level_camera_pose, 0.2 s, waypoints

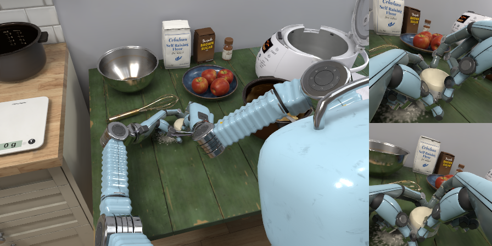R 7 669 657, -38 90 20, 15 -15 98, 26, tips 17 53 128, 17 123 128, 7 69 78, -10 63 65, -21 61 57. L -4 709 658, 77 60 -21, -27 1 -96, 62, tips 15 -51 128, 25 -130 128, 6 -130 127, -10 -64 57, -21 -62 51. Camera 735, 1 71 70, 100 -1 0
R502667414462590520515485598026t500500500i500500500m500500500r500500500l500500500 L499677414577560479473501404062t500500500i500500500m500500500r500500500l500500500

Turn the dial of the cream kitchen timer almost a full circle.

R502668414462588530538485592023t499502500i500498500m501499496r499501499l501500500 L499678414577560479473500404047t501490500i499510500m501510499r499500501l501500500
